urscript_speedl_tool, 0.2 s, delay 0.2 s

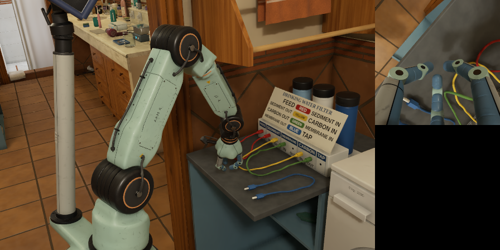R 94 707 1194, -4 92 38, 75 -22 63, 18, tips 0 -16 147, 17 10 147, -13 7 147. Base. Camera 1487, -3 41 91, 100 7 0

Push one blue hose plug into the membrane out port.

speedl(in_tool([-0.087, -0.046, -0.049, 0.57, 0.53, -1.20]), a=5)
rq_move(224)
set_thumb([0.000, 0.000, 0.000])
set_index([0.000, 0.000, 0.000])
set_middle([0.000, 0.000, 0.000])
set_base([0.000, 0.000, 0.00])
